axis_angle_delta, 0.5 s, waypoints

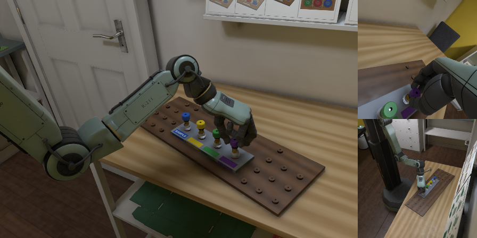R 634 -108 892, 0 0 -100, 64 -77 0, 18, tips 19 37 148, 31 74 150, 8 75 149, -13 51 67. Base. Camera 142 -632 1473, 43 70 -57, 80 -58 -12

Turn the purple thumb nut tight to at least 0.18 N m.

position: 0.0 -0.1 0.0; rotation: 0.00 0.01 -1.00 45.0; gripper: 0.4; thumb: 0.2 1.8 -0.5; index: -0.2 -1.0 -0.3; middle: 0.0 -0.7 -0.3; ring: 0.0 0.0 0.1
base: -0.1 0.0 0.0
